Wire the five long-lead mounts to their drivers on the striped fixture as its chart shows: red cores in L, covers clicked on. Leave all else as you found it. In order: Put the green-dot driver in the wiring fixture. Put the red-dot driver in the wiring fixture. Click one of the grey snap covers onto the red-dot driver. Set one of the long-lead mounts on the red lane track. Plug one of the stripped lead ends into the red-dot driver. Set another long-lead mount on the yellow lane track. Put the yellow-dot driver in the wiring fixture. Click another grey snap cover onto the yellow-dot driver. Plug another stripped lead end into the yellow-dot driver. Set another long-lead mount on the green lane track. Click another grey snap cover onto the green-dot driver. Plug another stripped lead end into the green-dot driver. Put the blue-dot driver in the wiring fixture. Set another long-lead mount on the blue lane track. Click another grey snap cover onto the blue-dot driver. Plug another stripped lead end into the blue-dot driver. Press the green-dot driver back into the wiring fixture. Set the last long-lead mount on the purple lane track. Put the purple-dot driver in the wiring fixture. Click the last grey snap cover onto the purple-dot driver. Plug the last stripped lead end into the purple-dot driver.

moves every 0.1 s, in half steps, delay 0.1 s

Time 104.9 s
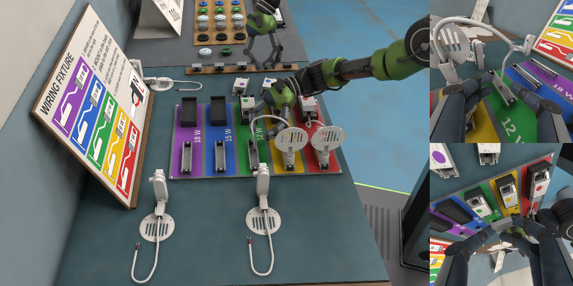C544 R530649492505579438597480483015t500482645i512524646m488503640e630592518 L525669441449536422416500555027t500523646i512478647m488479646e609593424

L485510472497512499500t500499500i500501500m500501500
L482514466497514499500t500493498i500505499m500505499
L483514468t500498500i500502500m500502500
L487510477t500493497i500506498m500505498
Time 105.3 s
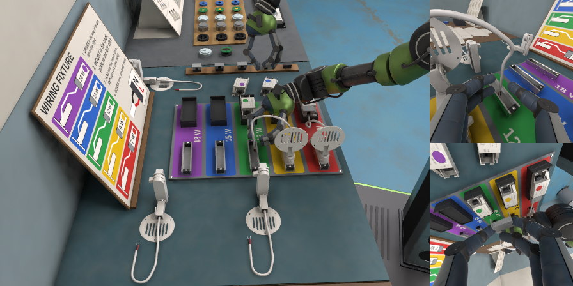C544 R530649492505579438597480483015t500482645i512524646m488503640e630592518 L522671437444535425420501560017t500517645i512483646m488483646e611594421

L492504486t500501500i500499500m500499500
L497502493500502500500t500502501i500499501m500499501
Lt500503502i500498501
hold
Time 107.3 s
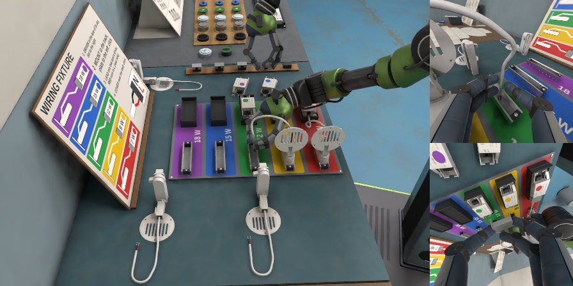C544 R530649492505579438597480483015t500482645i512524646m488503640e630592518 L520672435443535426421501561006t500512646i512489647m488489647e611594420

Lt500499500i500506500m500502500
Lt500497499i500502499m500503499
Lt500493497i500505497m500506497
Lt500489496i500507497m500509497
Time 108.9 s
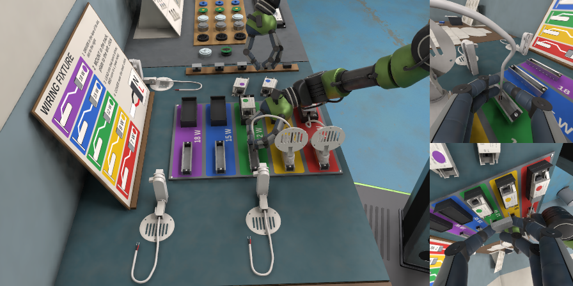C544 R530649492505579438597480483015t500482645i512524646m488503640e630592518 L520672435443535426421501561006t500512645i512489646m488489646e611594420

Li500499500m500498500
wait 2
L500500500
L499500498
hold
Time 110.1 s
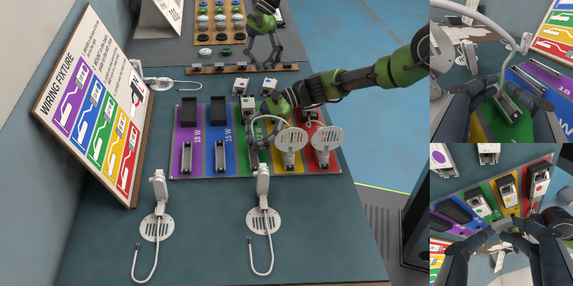C544 R531649492505579438597480483015t500482645i512524646m488503640e630592518 L520672435443535426421501561009t500513645i512487646m488487646e611594420

Lt500495500i500504500m500504500
Lt500495500i500504500m500504500
Lt500500499i500505500m500500501
Lt500496498i500503499m500503499
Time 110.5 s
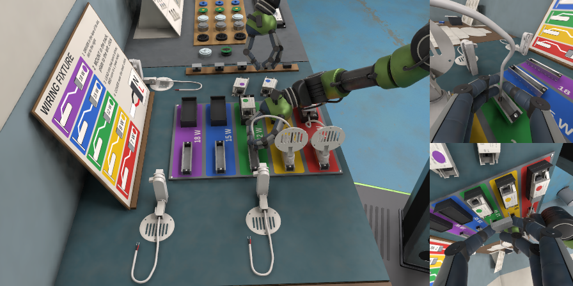C544 R530649492505579438597480483015t500482645i512524646m488503640e630592518 L520672435443535426421501561002t500509646i512490647m488490647e611594420

Lt500492497i500506498m500506498
Lt500488496i500507497m500508497
Li500507497
hold
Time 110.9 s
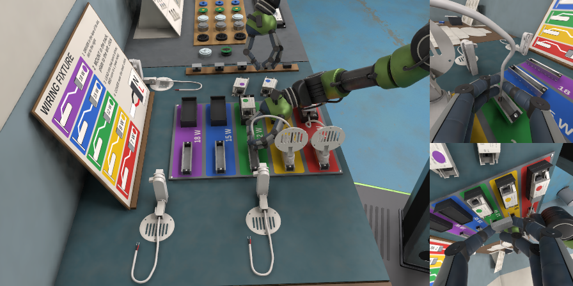C544 R530649492505579438597480483015t500482645i512524646m488503640e630592518 L520672435443535426421501561001t500509646i512491647m488491647e611594420

hold
hold
R502498495 L502496499t500484492i500512495m500512495
R502498486 L502494499t500477487i500518491m500518491
R503500472 L502486499t500476485i500519490m500519490
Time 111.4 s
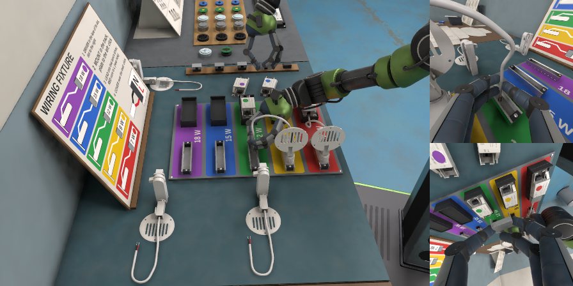C544 R530649491505579438597480483015t500482645i512524646m488503640e630592518 L520672435443535426421501561000t500508646i512491647m488491647e611594420

R504500461 L502478499
R504500461 L503468501506498499500t500487492i500512494m500512494
R503500472 L507466506516494497500t500485491i500514493m500514493
R503498483 L516470515535490495500
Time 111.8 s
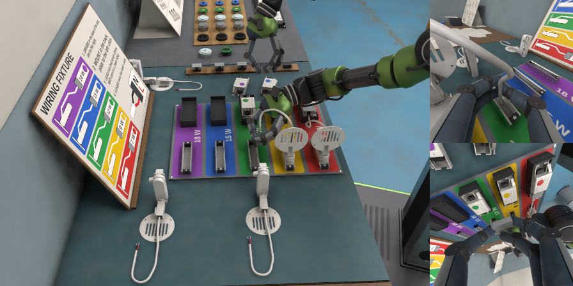C544 R531649486506579438597480484015t500482645i512524646m488503640e631592517 L520669435443536426421501561000t500499641i512497644m488496644e613594418

L523478522551486492500
L529486531566482490500
L533490533572478489500
L534494535576478489500
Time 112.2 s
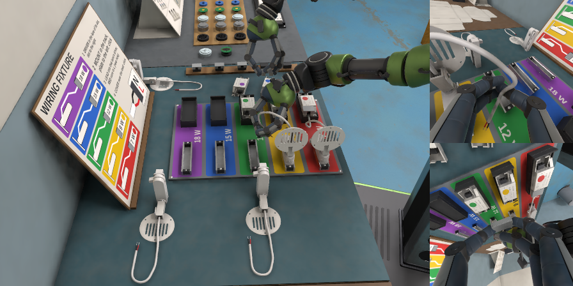C544 R531649484505579438597480483015t500482645i512524646m488503640e631592517 L523666438451556434416490554000t500499641i512497644m488497644e619594412

L535496534578476489500
L535496534578478489500
L535498534577478487500
L539506533578478489500
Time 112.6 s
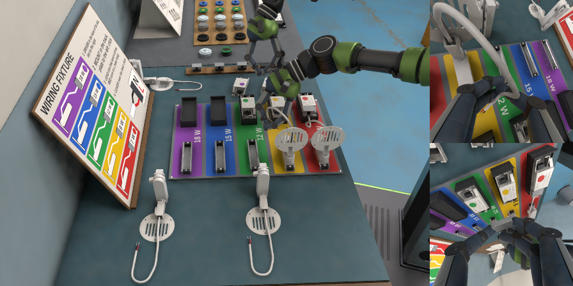C544 R531649484505579438597480484015t500482645i512524646m488503640e631592517 L529666444463584460409476534000t500499641i512497644m488497644e626594405

L541514532576478489500
L544524530572478489500
L544528529566480490500
L536524521549486493500
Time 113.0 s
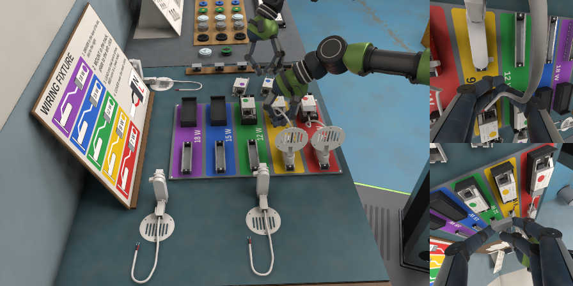C544 R531649484505579438597480484015t500482645i512524646m488503640e631592517 L536668451472596496404472510000t500499641i512497644m488497644e633593401

L525516513532490494500
hold
hold
hold
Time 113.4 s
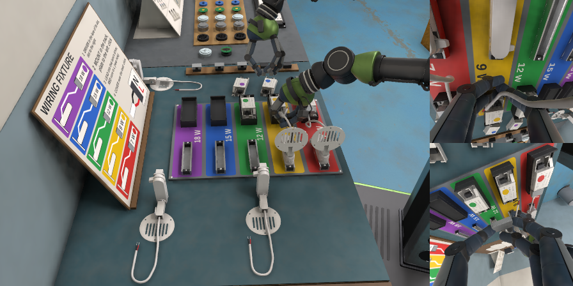C544 R531649484505579438597480483015t500482645i512524646m488503640e631592517 L540672454475595517403475497000t500499641i512497644m488497644e637592399

hold
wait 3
L499500498
L498500495
L492500486
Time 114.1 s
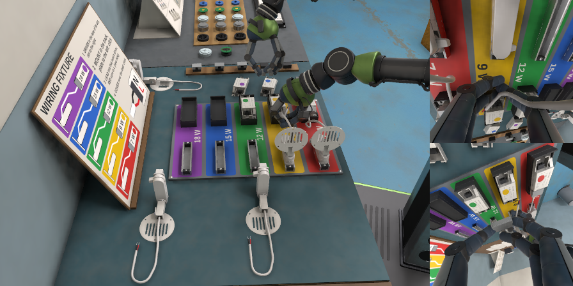C544 R531649484505579438597480483015t500482645i512524646m488503640e631592517 L541672454475595517403476497000t500499641i512497644m488497644e637592399

L485502476
L477502469
L472504462
L472502462
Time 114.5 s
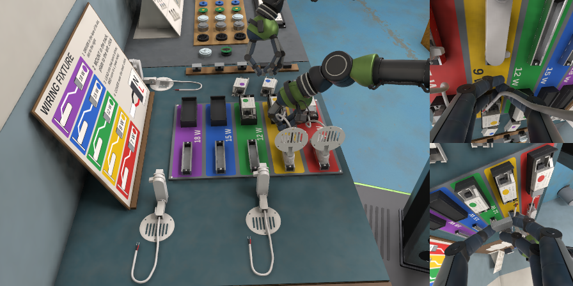C544 R531649484505579438597480483015t500482645i512524646m488503640e631592517 L538672451476595517403476497000t500499641i512497644m488497644e638592401

L475502465
L481500473
L489500481
hold
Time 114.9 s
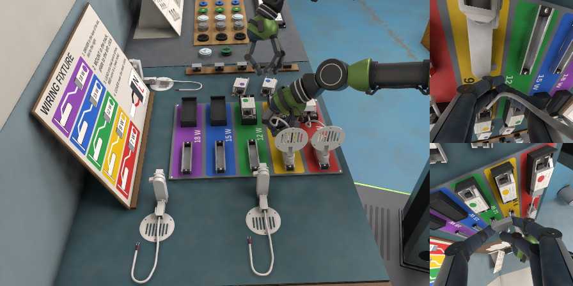C544 R531649485505578438597480483015t500482645i512524646m488503640e631592517 L533673446475595516403475496000t500499641i512497644m488497644e637592404

L500502489504506498500
hold
Lt500487493i500511495m500512495
Lt500485491i500512494m500513493
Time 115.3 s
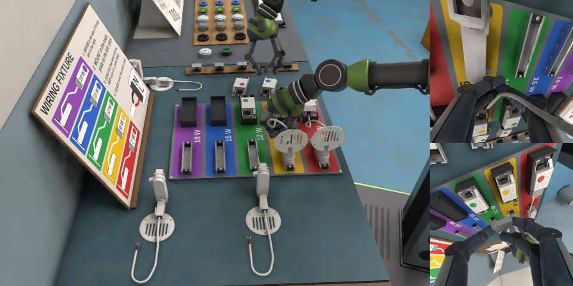C544 R531649484505579438597480484015t500482645i512524646m488503640e631592517 L532672444474595516403474496000t500499641i512498644m488497644e638592404

L509506500
Lm500514493
hold
Lt500490494i500506496m500508496
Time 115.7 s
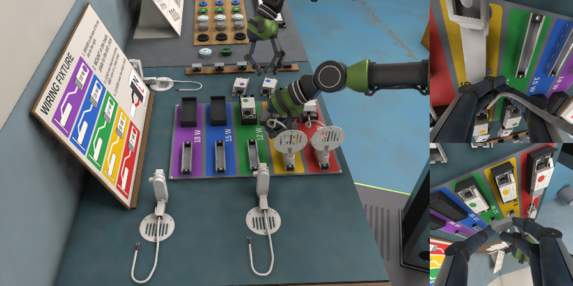C544 R531649484505578438597480484015t500482645i512524646m488503640e631592517 L532672444475595516403475497000t500500642i512499644m488497644e638592404

L506502499t500511502i500487502m500489501
Lt500533504i500468503m500469502
Lt500538503i500463503m500471502
L509498500t500534502i500459503m500471501
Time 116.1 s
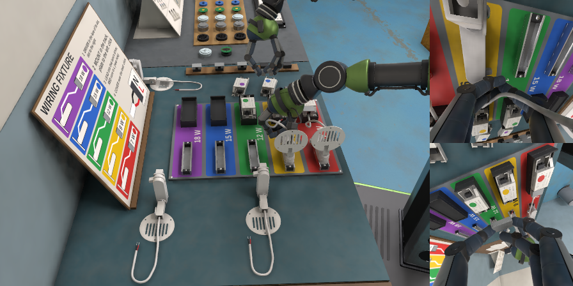C544 R531649484505579438597480483015t500482645i512524646m488503640e631592517 L532672444475595517403475497000t500509643i512497643m488489645e638592404

L513490499t500517500i500458502m500484500
L515476500i500456501
L514458502t500501500i500459499
L511444504i500464498
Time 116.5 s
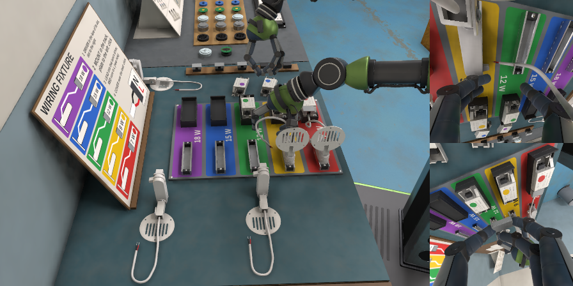C544 R531649484505579438597480483015t500482645i512524646m488503640e631592517 L531669445475595517403475497058t500541646i512471645m488461647e638592404

L510432507i500465497
L504426509i500503501
L500432511i500518503
L501446508i500521503
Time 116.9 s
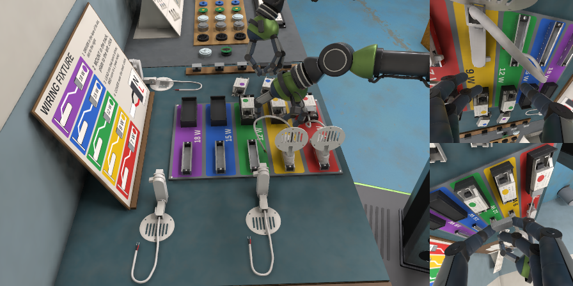C544 R531649484505579438597480484015t500482645i512524646m488503640e631592517 L533659445475595517403475497075t500541646i512438643m488460647e641591402

L501464506i500514501
L503480503
hold
hold
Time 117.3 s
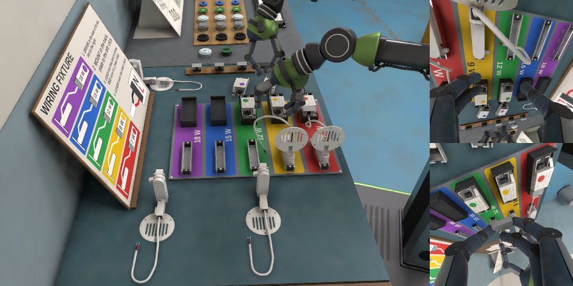C544 R531649484505579438597480483015t500482645i512524646m488503640e631592517 L532652446475595517403475497065t500541646i512459646m488460647e642591402

hold
hold
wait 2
L501502502497500497500t500495500i500505500m500505500
L501506506489500494500
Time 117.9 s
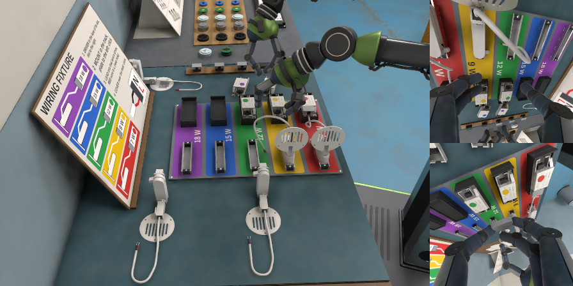C544 R531649484505579438597480483015t500482645i512524646m488503640e631592517 L533652446475595517403475497064t500541646i512460646m488460647e642591402

L502518514473498484500t500495500i500505500m500505500
L506530519455496474500t500495500i500505500m500505500
L514540516439494468500t500495500i500505500m500505500
L526544508429494469500t500498500i500502500m500502500
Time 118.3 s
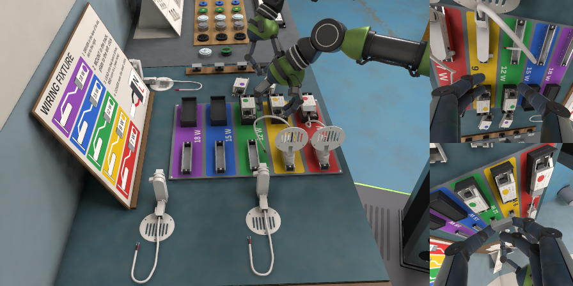C544 R531649484505579438597480483015t500482645i512524646m488503640e631592517 L533656448485599501401485499052t500535646i512465646m488466647e635593403

L536542497425494475500t500490498i500508499m500508499
L543536487428496482500t500496499i500502500m500503499
L537526485445496490500t500490498i500507499m500508499
L526516486465498496500t500504501i500498501m500498501
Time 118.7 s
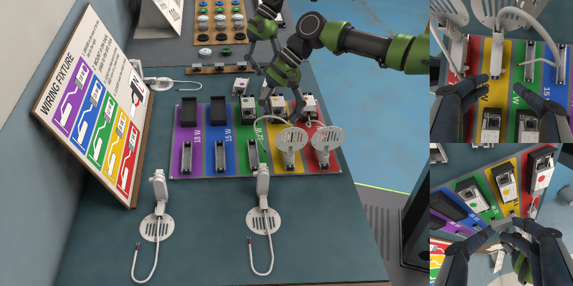C544 R531649484505579438597480483015t500482645i512524646m488503640e631592517 L539663446499592460400499500040t500528645i512471646m488472646e620594410

L516506491m500497501
L508502494493500499500
Li500499500
R500500500
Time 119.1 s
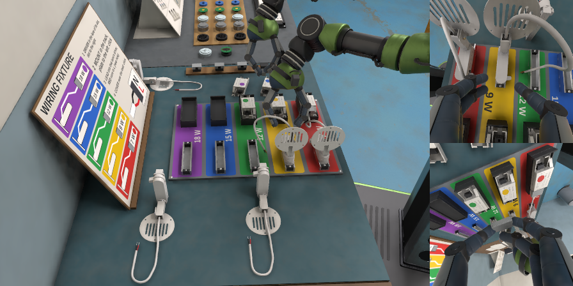C544 R531649484505579438597480483015t500482645i512524646m488503640e631592517 L542664445500587450400500499045t500531646i512469647m488470647e618594413

hold
hold
hold
L501502497
L501508493
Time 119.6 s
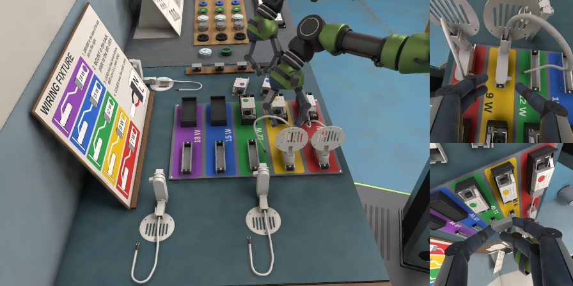C544 R531649484505579438597480483015t500482645i512524646m488503640e631592517 L542664445500586450400500499045t500532646i512469647m488469647e618594413

L502518484
L502530475
L503538468
L503544463
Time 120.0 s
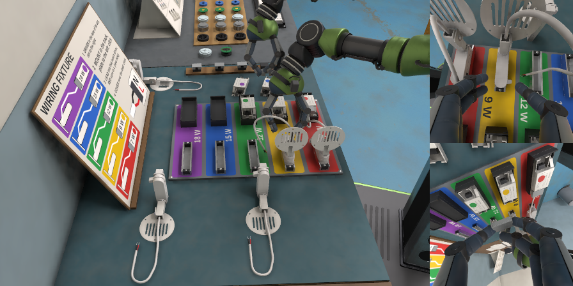C544 R531649484505579438597480483015t500482645i512524646m488503640e631592517 L541668442501586450400500499045t500532646i512469647m488469647e618594413

L502540466
L502534471
L502522479
L503514488
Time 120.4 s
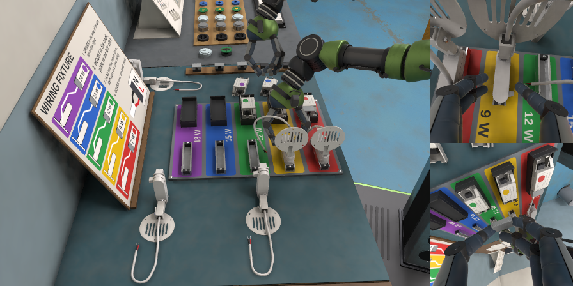C544 R531649484505579438597480483015t500482645i512524646m488503640e631592517 L542674436501586450400500499045t500532646i512469647m488469647e619594412

L502506495
Li500499500
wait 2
Lt500491500i500509500m500509500
Lt500488500i500512500m500512500
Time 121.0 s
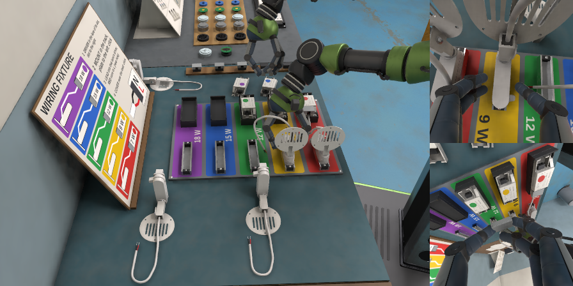C544 R531649484505579438597480483015t500482645i512524646m488503640e631592517 L542676435500586450400500499046t500532646i512469647m488469647e619594411

Lt500488500i500512500m500513500
Lt500495500i500504500m500502500
Lt500491497i500507498m500507498
Lt500480492i500516495m500516494
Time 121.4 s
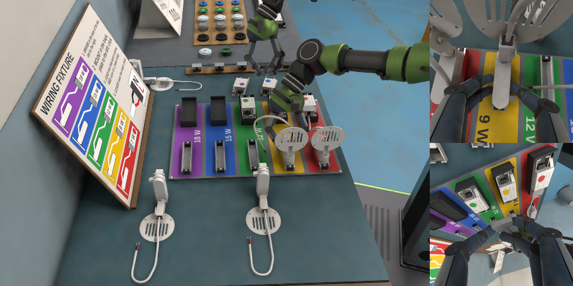C544 R531649484505579438597480483015t500482645i512524646m488503640e631592517 L542676435500586450400500499024t500521646i512480647m488480647e619594411

Lt500470484i500524490m500525489
Lt500470484i500524490m500525489
hold
hold
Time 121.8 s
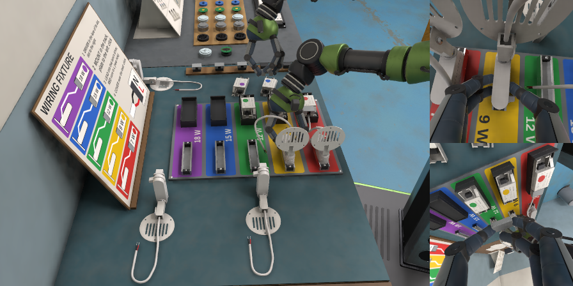C544 R531649484505579438597480483015t500482645i512524646m488503640e631592517 L541676435500586450400500499020t500518644i512481646m488481646e619594411

hold
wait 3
L502500499
L502504499
L502510499
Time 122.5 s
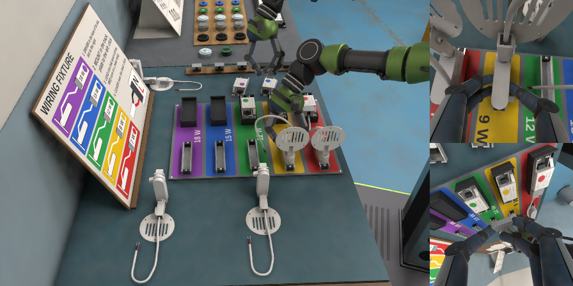C544 R531649484505579438597480483015t500482645i512524646m488503640e631592517 L541676435501586450400500499019t500518644i512481646m488481646e619594411

L504516500
L504518500
hold
L504512498
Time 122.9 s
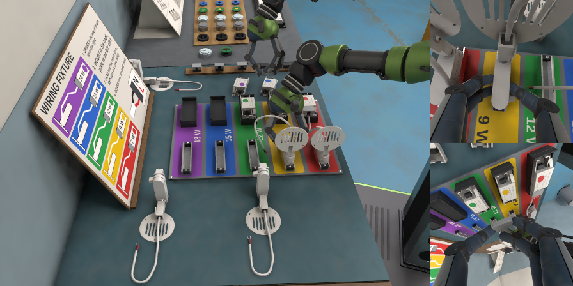C544 R531649484505579438597480484015t500482645i512524646m488503640e631592517 L541677435500586449400500499019t500518644i512481646m488482646e619594412

L504504498
L504498498
L504496500
hold
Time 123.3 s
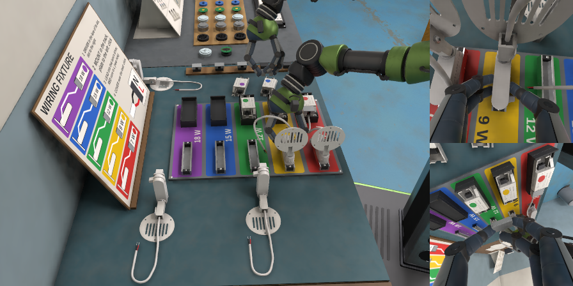C544 R531649484505579438597480483015t500482645i512524646m488503640e630592517 L541676435501586450400500499019t500518644i512482646m488482646e619595412

hold
hold
R504498505 L503496501t500472485m500524490
R502498514 L503494501t500479491i500516494m500517494
R502498530 Lt500495498i500504499m500504499
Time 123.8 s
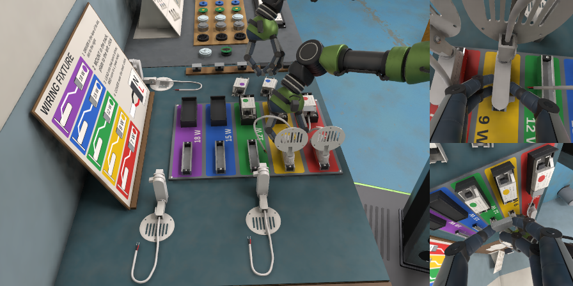C544 R531649484505579438597480483015t500482645i512524646m488503640e631592517 L541676435501586450400500499019t500518644i512482646m488482646e619595411

R500498539 L503494503t500506501i500495500m500495500
R501498537 L502492504t500507501i500494500m500494500
R502498528 L501486508t500507501i500493500m500494500
R503500516 L501472517t500504501i500496501
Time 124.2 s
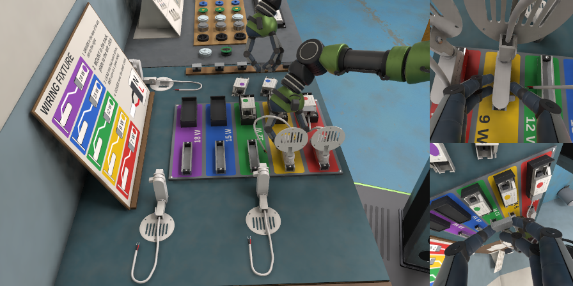C544 R531649490505579438597480483015t500482645i512524646m488503640e631592518 L542676436501586450400500499027t500523645i512479646m488478646e619594411

L497460528498504501500t500501500m500499500
R501500502 L489454543493514503500i500501500
L480458548484526503500i500501500
L468470545470540507500
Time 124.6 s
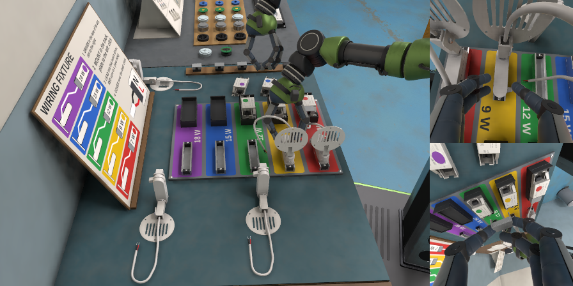C544 R531649492505579438597480484015t500482645i512524646m488503640e630592518 L541670439499586449400499502034t500526645i512475647m488475646e619594412

L462484533458550510500
L464498517449556512500
L470506501444560512500
L480514489441562511500
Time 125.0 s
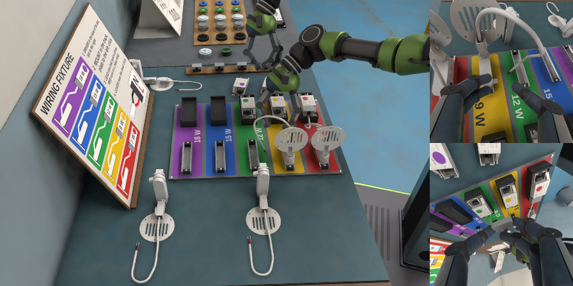C544 R530649492505579438597480484015t500482645i512524646m488503640e630592518 L534666445480573434404498528033t500526645i512475647m488475646e615594416

L485520482442562509500
L495522480444558503500
L503520481450552501500
L507514486462538499500
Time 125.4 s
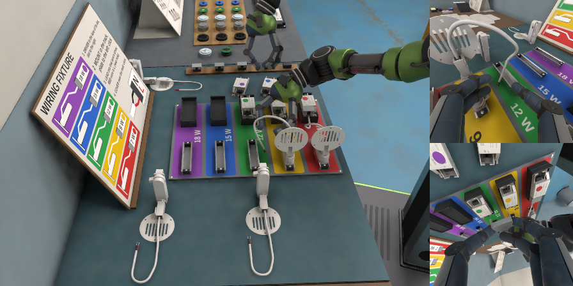C544 R531649492505579438597480483015t500482645i512524646m488503640e630592518 L531669443451547426419508558033t500526645i512475647m488475646e616594416

L507510490478524499500
L505504496488512499500
hold
hold
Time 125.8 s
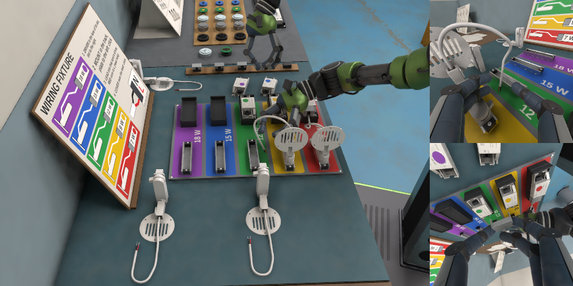C544 R531649492505579438597480483015t500482645i512524646m488503640e630592518 L531670441439534429431520569033t500526645i512475647m488475646e617594414

hold
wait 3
L498500496t500495500i500505500m500505500
L497502493
L488506483498500501500i500505500
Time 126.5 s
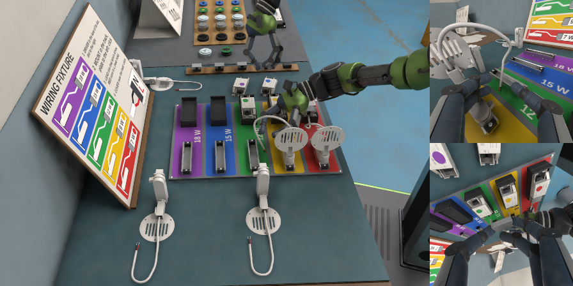C544 R531649492505579438597480483015t500482645i512524646m488503640e630592518 L531671441438534429431521569029t500524645i512477647m488477646e617594414

L480510476t500495500i500505500m500505500
L475512470t500498500i500502500m500502500
L476510471498500501500t500488496i500509497m500509497
L483508477t500496499i500503499m500503499
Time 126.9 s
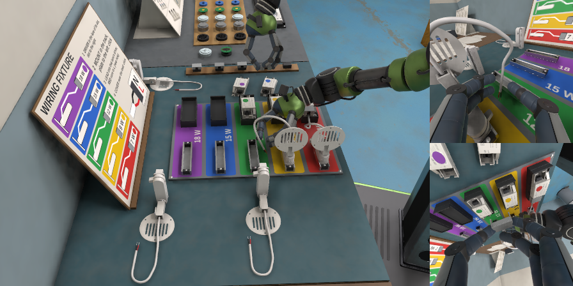C544 R531649492505579438597480483015t500482645i512524646m488503640e630592518 L527672437438533429431521569020t500519645i512482647m488482646e617594414

L492504486t500488495i500510497m500509497
L497502493t500501501i500500501m500499501
Lt500505503i500497502m500497502
Lt500508503
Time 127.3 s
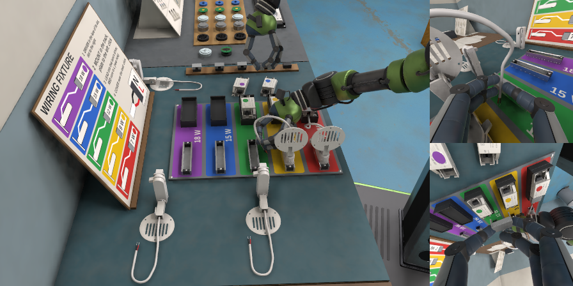C544 R531649492505579438597480483015t500482645i512524646m488503640e630592518 L525673435438533428431521569006t500511643i512488645m488487645e616594415

Lt500505502
hold
Li500499500
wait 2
Lt500495500i500506500m500505500
hold
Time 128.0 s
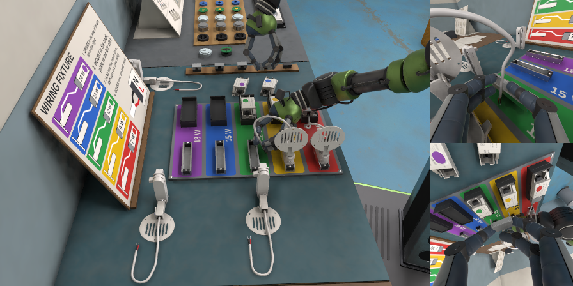C544 R531649492505579438597480483015t500482645i512524646m488503640e630592518 L525673435438533428431521569017t500518646i512484647m488484647e616594415

Lt500495500m500505500
Lt500495500i500506500m500505500
Lt500495500i500506500m500505500
Lt500495500i500506500m500505500
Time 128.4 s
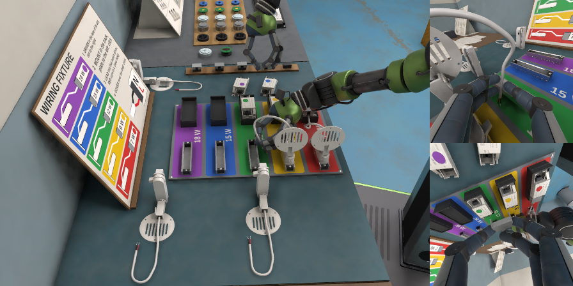C544 R531649492505579438597480483015t500482645i512524646m488503640e630592518 L525673435438533428431521569004t500511646i512490647m488489647e616594415

Lt500499500i500507500m500506500
Lt500495498i500504498m500503499
Lt500491496i500507496m500506497
Lt500487495i500509495m500508496
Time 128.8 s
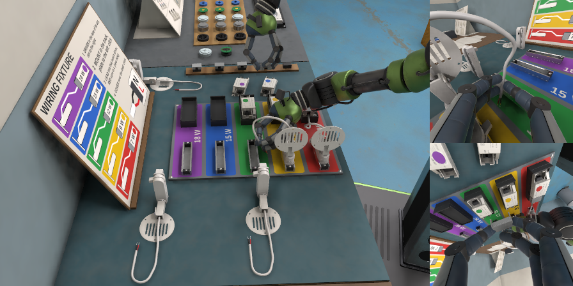C544 R531649492505579438597480483015t500482645i512524646m488503640e630592518 L525673435438533428431521569002t500511646i512493648m488492648e616594415

hold
hold
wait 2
R502498495 L502496499t500483492i500514494m500513494
R503498488 L500494500t500476486i500520490m500519491
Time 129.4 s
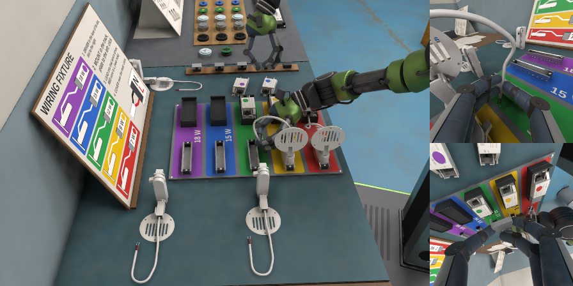C544 R531649492505579438597480483015t500482645i512524646m488503640e630592518 L525673435438533428431521569000t500510646i512493647m488492647e616594415

R503498472 L498486501t500474485i500521489m500520490
R503498459 L496478500
R502498460 L499470503507498501500
R502498471 L503466507516494502500t500476486
